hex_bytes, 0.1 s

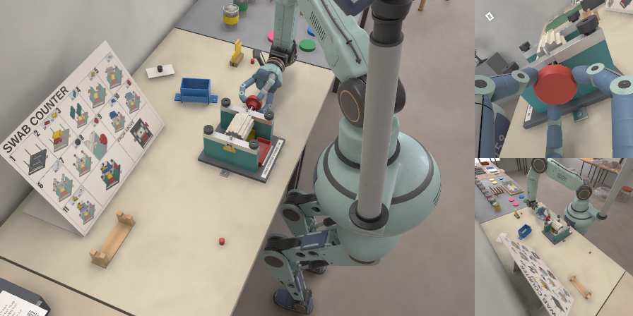R 70 925 984, -38 2 -92, -45 87 21, 42, tips 0 -27 145, 26 15 146, -25 16 145. Base. Camera 1013, 2 77 64, 100 -2 0

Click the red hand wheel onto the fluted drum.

7FE7FE811800800800CED800800800800800800800800800800800800
